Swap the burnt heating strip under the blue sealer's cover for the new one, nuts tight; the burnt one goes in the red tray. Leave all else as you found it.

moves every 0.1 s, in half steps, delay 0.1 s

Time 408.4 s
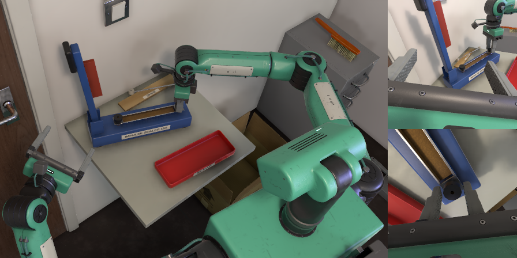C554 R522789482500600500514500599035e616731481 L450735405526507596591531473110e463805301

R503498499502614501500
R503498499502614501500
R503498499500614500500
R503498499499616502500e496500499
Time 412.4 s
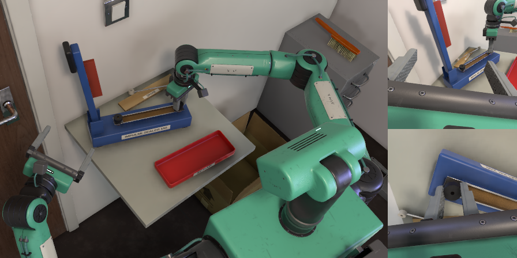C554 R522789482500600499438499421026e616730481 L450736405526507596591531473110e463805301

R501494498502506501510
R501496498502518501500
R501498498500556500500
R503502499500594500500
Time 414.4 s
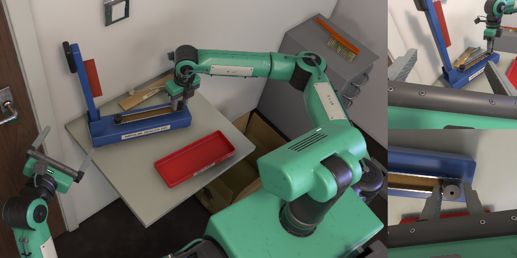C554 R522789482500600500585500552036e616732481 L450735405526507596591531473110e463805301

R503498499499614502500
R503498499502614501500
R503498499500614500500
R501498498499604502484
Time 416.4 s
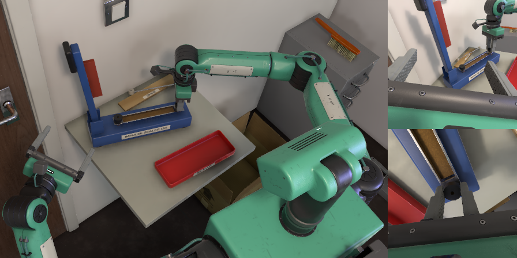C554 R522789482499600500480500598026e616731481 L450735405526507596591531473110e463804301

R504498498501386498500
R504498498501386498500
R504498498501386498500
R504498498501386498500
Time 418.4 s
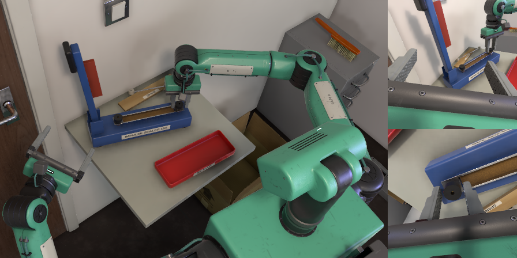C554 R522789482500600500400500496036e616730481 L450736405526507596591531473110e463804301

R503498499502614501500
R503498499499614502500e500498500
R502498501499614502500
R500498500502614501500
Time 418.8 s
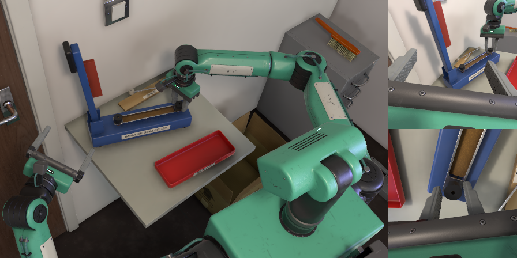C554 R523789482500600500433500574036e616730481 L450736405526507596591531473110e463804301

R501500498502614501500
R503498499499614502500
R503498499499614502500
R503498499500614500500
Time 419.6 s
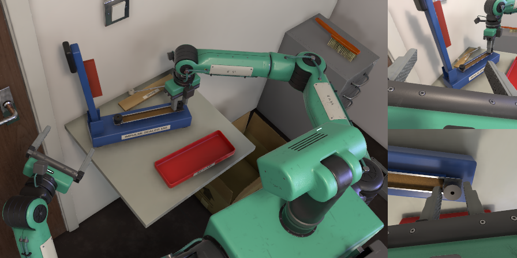C554 R522789482500600500585500552036e616732481 L450735405526507596591531473110e463804301

R503500499500614500500
R501498498499614502500
R503498499499614502500
R503498499500606500485
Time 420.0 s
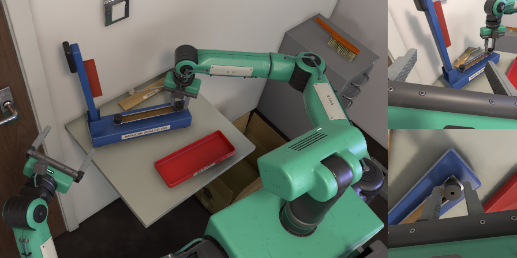C554 R522789482500600500595500468036e616732481 L450735405526507596591531473110e463804301

R501498498500560500500
R501498498500504500500
R501498498500446500500
R503498499500404500500
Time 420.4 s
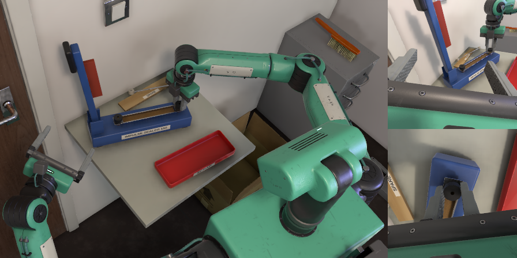C554 R522789482500600500571500430026e616733481 L450735405526507596591531473110e463804301

R503498499500388500500
R503498499500386500490e500492500
R503498499500386500500
R504498498500386500500
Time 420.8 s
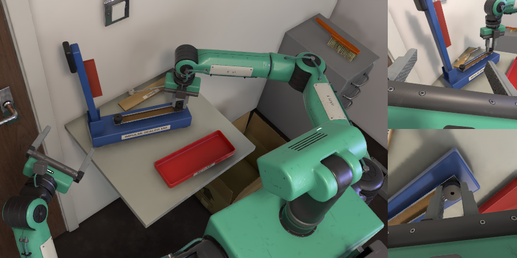C554 R522789482500600500600500502026e616732481 L450735405526507596591531473110e463804301

R504498498501386498500
R504498498501386498500
R504498498501386498500
R504498498501386498500
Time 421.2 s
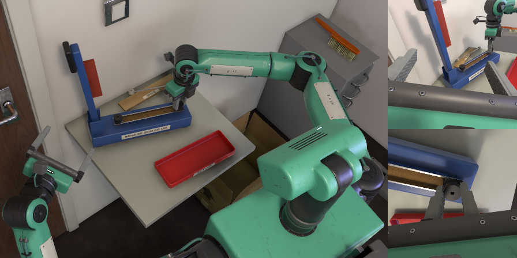C554 R522789482499600500562500578026e616731481 L450736405526507596591531473110e464804301

R504498498501386498500
R504498498501386498500
R506498499501386498500
R506498499501386498500
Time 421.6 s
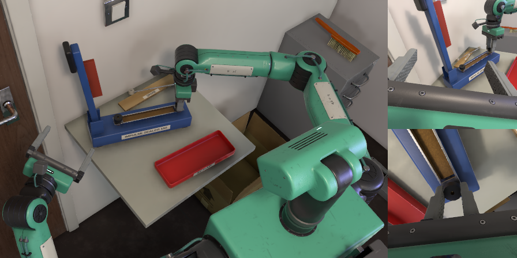C554 R522789482499600500480500598026e616731481 L450736405526507596591531473110e464804301

R503498499501386498500
R503498499501386498500e496494499
R503498499500386500500
R503498499500386500500
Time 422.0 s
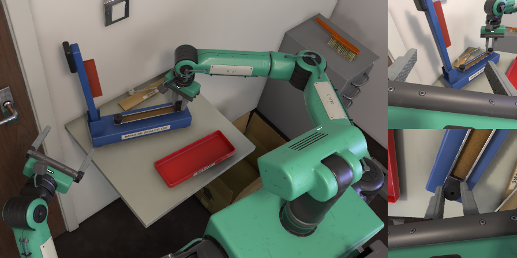C554 R522789482500600500412500547025e616730481 L450735405526507596591531473110e464804301

R503496499500386500500
R503496499500386500500
R503494499500386500500
R503494499501394498500
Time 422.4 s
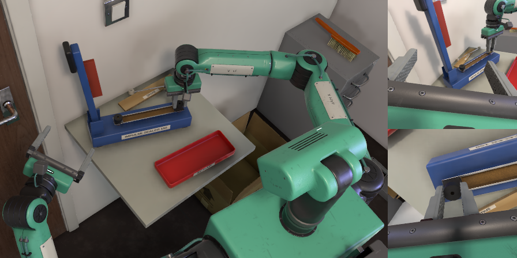C554 R522789482500600500408500462025e616730481 L450735405526507596591531473110e463804301

R501496498501434498500
R501498498500478500500
hold
hold
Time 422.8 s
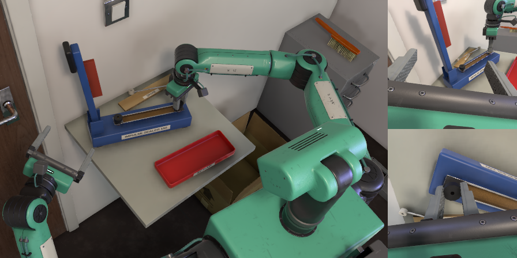C554 R522788482500600500438500421025e616730481 L450735405526507596591531473110e463804301

R504488498
R504478498
R504474493500506500500
R508476484500514500500
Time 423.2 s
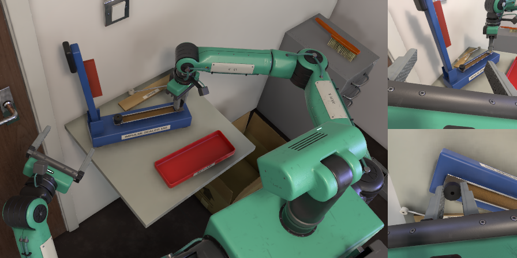C554 R523786482500600500438500421025e616729481 L450735405526507596591531473110e463804301

R517484461500532500500e508490503
R524496439500550500500e516492501
R525516433500556500500
R524538439500552500500
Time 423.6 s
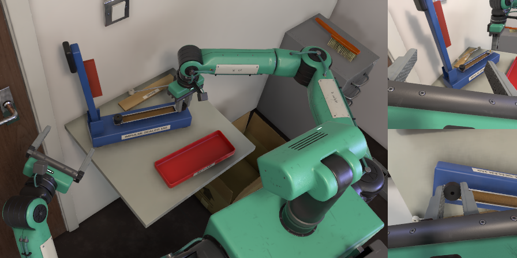C554 R525783474500600501421500438025e619726481 L450735405526507596591531473110e464804301

R516568465499536502500
R507588490499520502500
R503584499500510500500
R500564500500506500500
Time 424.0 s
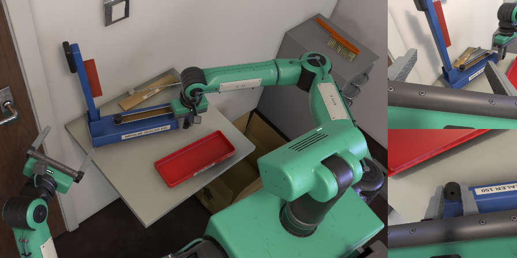C554 R529797465500600500407500463025e620733481 L450735405526507596591531473110e463804301

R501540498
R503522499
R503510499
hold
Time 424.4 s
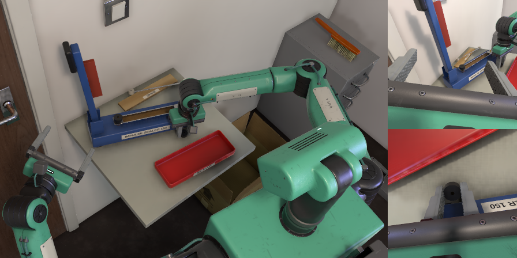C554 R529808465500600500406500466025e620739481 L450735405526507596591531473110e463804301

hold
R501498498500500500515
hold
hold
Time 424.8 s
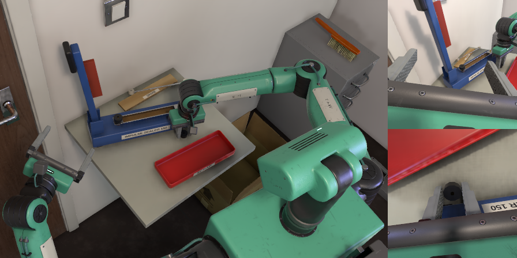C554 R529808465500600500406500466039e620739481 L450736405526507596591531473110e463804301

hold
R503490499500510500500
R503472499497528501500
R503452499497546501500
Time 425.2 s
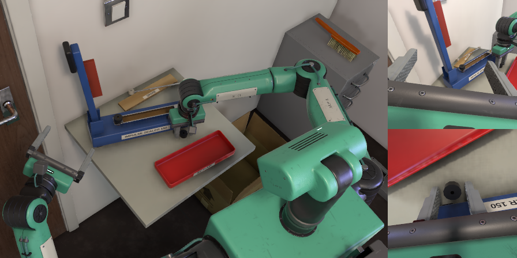C554 R529807465500600500404500472040e620739481 L450735405526507596591531473110e463804301

R502438497496562499500
R501430496493570500500
R499428497492572502500
R495434497492574504500e508470503
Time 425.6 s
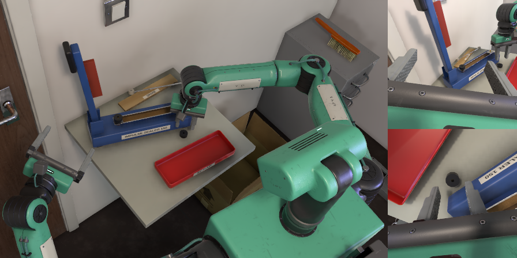C554 R528793465499600495402500519040e621735481 L450735405526507596591531473110e463804301

R488444497491574506500e502478501
R477454494488572507500e496494499
R466466494488572511500e491500499
R456478495487572516500e491506499
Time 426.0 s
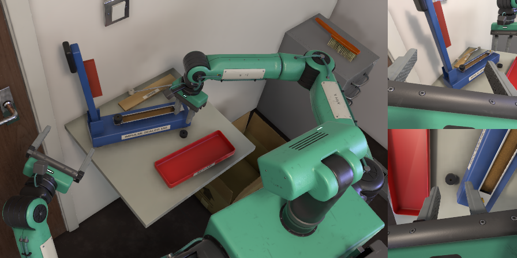C554 R524781464490599491428500569040e622730482 L450735405526507596591531473110e464804301

R447484496488570518500e491512499
R440490496490570522500e491512499
R437496497492570526500
R436496498497570527500
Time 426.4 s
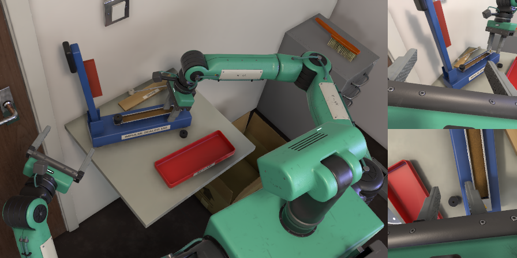C554 R511779464471595493474500597040e620732481 L450736405526507596591531473110e463804301

R437496501499570526500
R437496501502570526500
R438498502507570526500
R437500504509572523500
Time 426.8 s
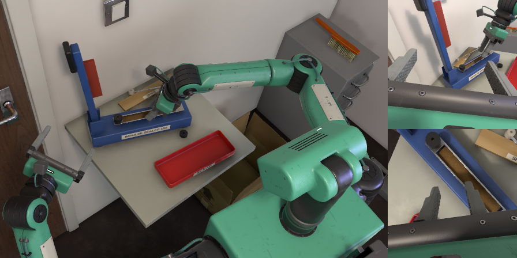C554 R496778464454588514528500596040e613734480 L450735405526507596591531473110e463804301

R436502506508574517500
R435504507508574510500
R433508506506572506500
R442508505503564502500
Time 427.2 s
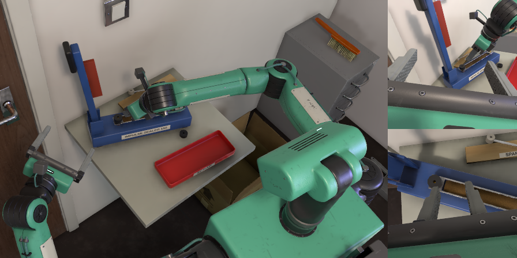C554 R481779465461582543574500567040e594736475 L450736405526507596591531473110e463804301

R457506503502548501500
R477502502502530501500
hold
R503498499
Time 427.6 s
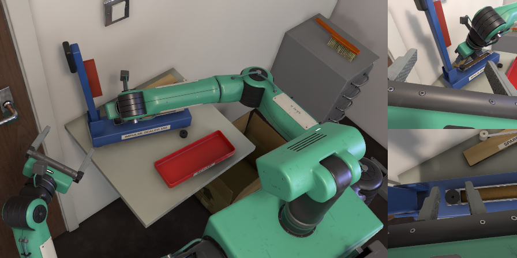C554 R473781466476581554591500540040e576737465 L450736405526507596591531473110e463804301

R503498499500500500500
hold
hold
R504508498500504500500
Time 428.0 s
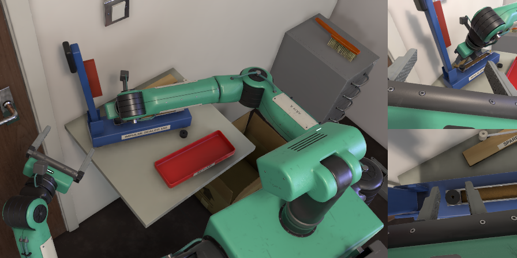C554 R473781466476581554592500540040e575737464 L450735405526507596591531473110e463804301

R503518495500508500500
R502522494500510500500
R501522496500510500500
R501524496500510500500
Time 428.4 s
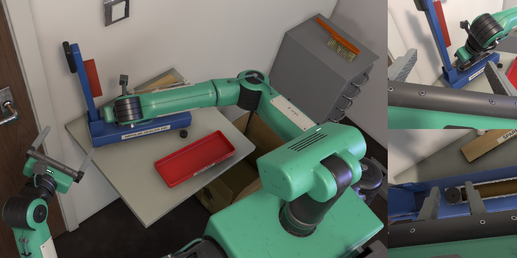C554 R473785465480581555594500535040e573739463 L450736405526507596591531473110e463804301

R502520494500508500500
R502510497
R503500499500502500500
hold
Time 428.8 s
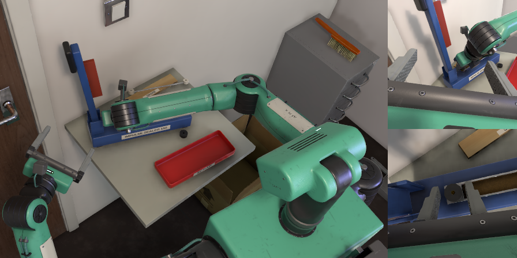C554 R472789464482581556595500530040e571741461 L450736405526507596591531473110e463804301

R503498499500500500460
R503498499
hold
hold
hold
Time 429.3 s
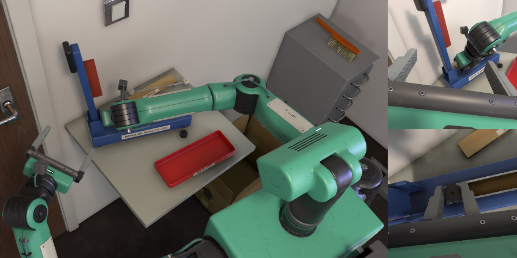C554 R472789465483581556595500530027e571741461 L450735405526507596591531473110e463804301

hold
R501498498500484500500
R501498498500468500500
R501498498500464500500
R501498498500462500500
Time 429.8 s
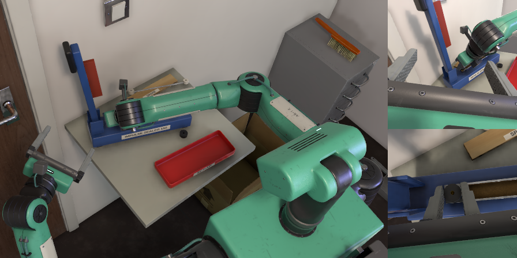C554 R472789464474581553590500544027e574741463 L450735405526507596591531473110e463804301

R499498497500446500500
R499498497500430500500
R499498497500424500500
R501498496500422500500
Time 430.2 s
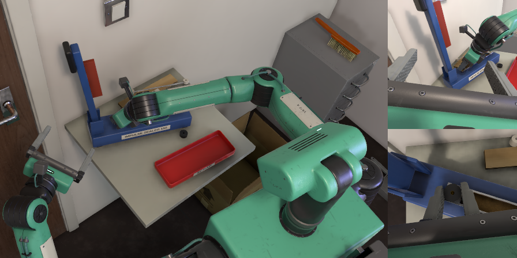C554 R472789464454581536562500579027e585741470 L450735405526507596591531473110e463804301

R501498496500422500500
R501498496500422500500
R502498494500422500500
R502498494501424498500
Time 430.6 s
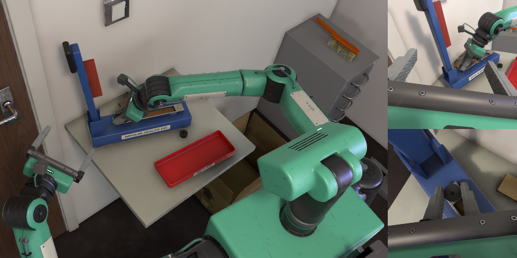C554 R471789463441581503506500600027e595741475 L450735405526507596591531473110e463804301

R502498494500424500500
R503498495500422500500
R503498495500422500500
R503496495500422500500
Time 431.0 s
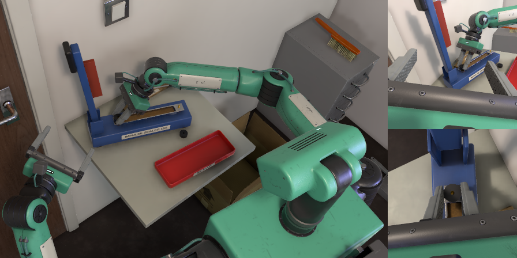C554 R472789462450581470449500586027e594745473 L450736405526507596591531473110e463804301

R503496495500424500500
R503496495500428500500
R502496497499456502500
hold
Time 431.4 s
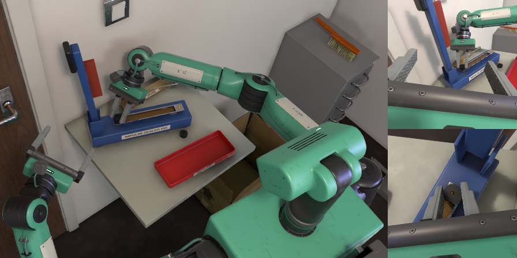C554 R472789462473581448412500547027e579744466 L450736405526507596591531473110e463804301

hold
R503496499500500500500
hold
hold
R503496499500506500510
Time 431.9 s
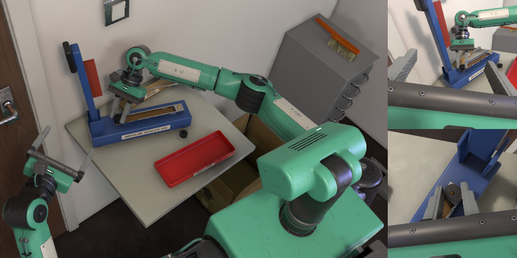C554 R472789462474581447410500545027e577744464 L450735405526507596591531473110e463804301

R503498499500518500509
R501500503500552500500
R499500504500584500500
R502498504500590500500
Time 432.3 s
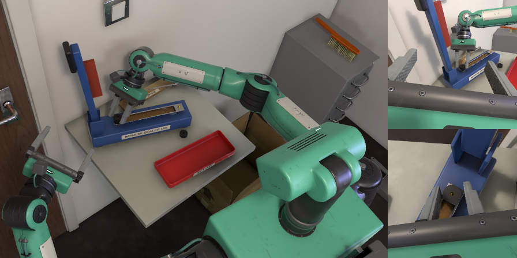C554 R472789462464581454421500561036e583745468 L450736405526507596591531473110e463804301

R502496501502584501500
R499498502499580502500
R501498503499578502500e516484508
R502498504500578500500
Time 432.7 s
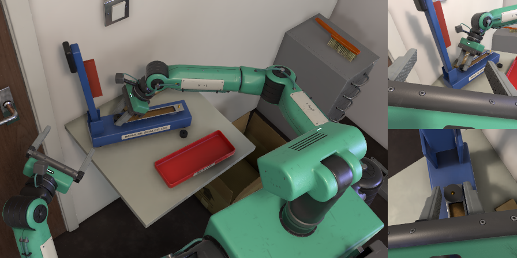C554 R471789463443581485475500597036e596741475 L450735405526507596591531473110e463804301

R504498505500582500500e478492493
R504498505500586500500
R504498505499592502500
R504496505501598503500
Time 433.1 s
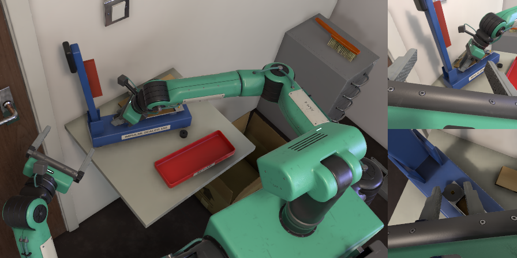C554 R472789463446581521535500594036e592739473 L450735405526507596591531473110e463804301

R505498503502602501500
R508498503500602500484
R507498500500572500500
R504498498500524500500
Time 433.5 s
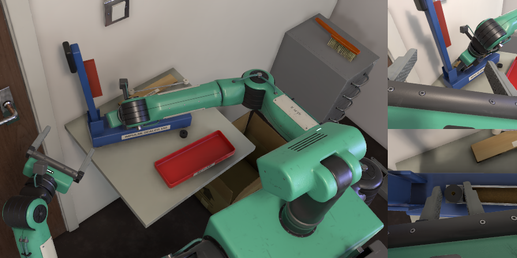C554 R472789465474581553590500543028e575740464 L450736405526507596591531473110e463804301

R502498497498476499500
R501498496498436499500
R501500496498418499490
R501500496498414499500
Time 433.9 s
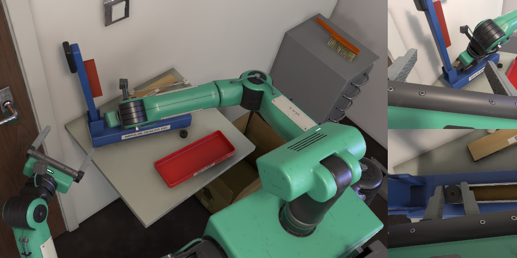C554 R472789465468581550584500554027e578740466 L450735405526507596591531473110e463804301

R502500494499414497500e564494533
R502500494499414497500
R502500494501416498500
R504500493500418500500e528496512
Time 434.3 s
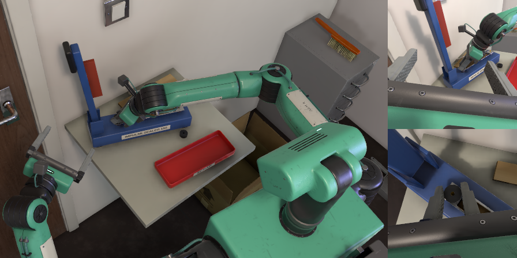C554 R471789464445581520534500594027e592739474 L450736405526507596591531473110e463805301

R504500493500420500500
R506500494501422498500
R506500494501422498500
R505500496500418500500
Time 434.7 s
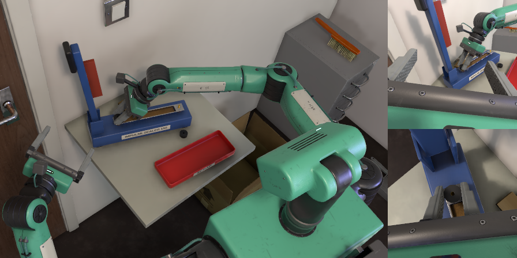C554 R471789463443581484473500596027e596741475 L450736405526507596591531474110e463804301

R507500497500414500500
R507500497500412500500
R506498499500426500510
R504498501499466502509
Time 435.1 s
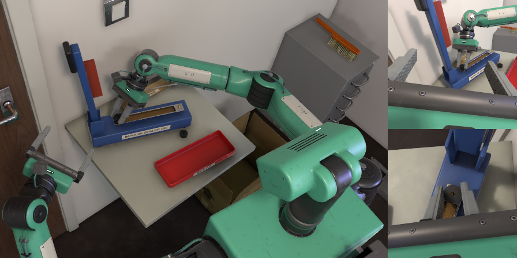C554 R472789462465581453420500560027e583744468 L450735404526507596591531474110e463804301

R503498499499510502500
R502498501500556500500
R501498503500586500500
R501498503500590500500
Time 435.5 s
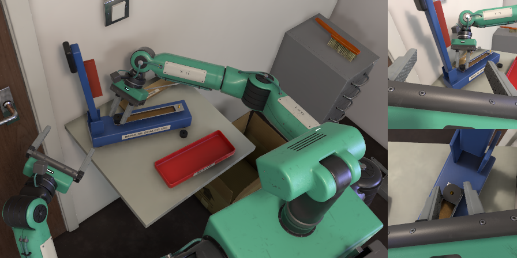C554 R472789462463581455423500564036e584744469 L450736405526507596591531473110e463804301

R499496502500584500500
R498498503499580502500
R502500504499578502500e510480507
R504498505500580500500
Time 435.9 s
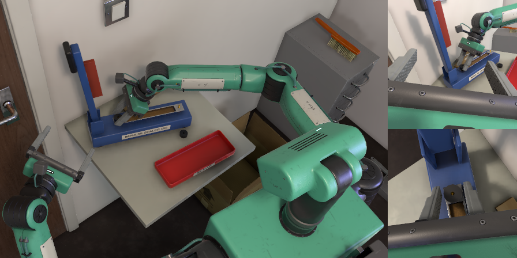C554 R471789463443581487477500597036e596739475 L450735405526507596591531473110e463804301

R503496507500582500500e477490492
R502496504499584502500
R503500502500590500500
R504498505502598501500
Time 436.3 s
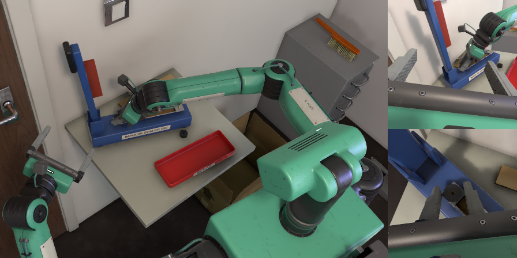C554 R471789464446581522538500593036e592736474 L450736405526507596591531473110e463804301

R505496503502600501500
R508496503500600500500
R507498500500572500500
R506500499500530500500
